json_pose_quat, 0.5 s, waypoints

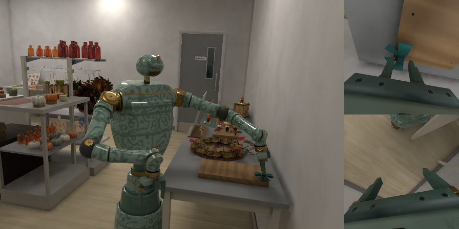R 433 -194 29, 0 0 -100, 0 100 0, 110. L 608 437 88, 16 14 -98, -65 76 0, 36. Base. Camera 1323 -789 683, -77 60 -22, 61 79 4
{"right": {"position": [0.433, -0.194, 0.029], "rotation": [0.001, 0.000, 1.000, -0.001], "gripper": 0.110}, "left": {"position": [0.608, 0.437, 0.088], "rotation": [0.099, -0.346, 0.932, 0.039], "gripper": 0.036}, "base": [0.000, 0.000, 0.000]}

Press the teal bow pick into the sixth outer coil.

{"right": {"position": [0.434, -0.194, 0.030]}, "left": {"position": [0.611, 0.438, 0.072], "rotation": [0.100, -0.346, 0.932, 0.039]}}
